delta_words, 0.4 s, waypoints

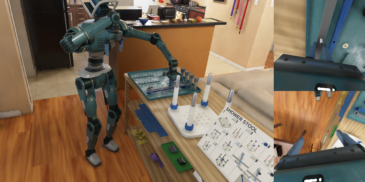R -127 430 1304, 0 100 0, 63 0 78, 110. L 325 830 1636, 3 100 2, -31 -1 95, 21. Base. Camera 909, 2 48 88, 100 -4 0

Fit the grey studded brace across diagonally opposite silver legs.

R right 0 L right 5 up 152 near 16 cw 26 tipleft 2 close 21 B500500500
